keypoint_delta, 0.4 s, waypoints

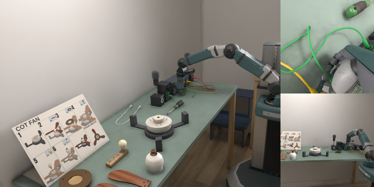R 249 715 1808, 12 76 64, -44 62 -65, 0, tips 19 36 105, 20 54 108, 6 43 74. Base. Camera 746, -4 37 93, 100 10 0

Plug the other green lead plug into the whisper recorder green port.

R496500503498500501498500501t502520488i503482486m500500495
